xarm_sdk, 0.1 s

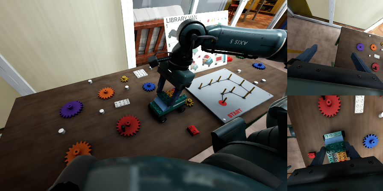R 332 -235 93, -1 20 -98, 100 8 0, 63. L 369 401 340, 56 1 -83, 0 -100 -1, 110. Base. Head -26 46. Camera 102 -35 398, 63 -30 -72, -44 -90 0
right.set_servo_cartesian([331.6, -235.4, 92.8, 179.7, -11.8, 94.6])
right.set_gripper_position(484)
left.set_servo_cartesian([368.5, 401.4, 340.3, -179.3, -34.3, -0.3])
left.set_gripper_position(850)
base.move(0.0, 0.0, 0.0)
head.move(-25.8, 45.9)

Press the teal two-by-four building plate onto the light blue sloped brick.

right.set_servo_cartesian([331.6, -235.4, 89.8, 179.7, -11.8, 94.6])
right.set_gripper_position(401)
left.set_servo_cartesian([368.6, 401.4, 340.2, -179.3, -34.3, -0.3])
head.move(-25.7, 45.9)
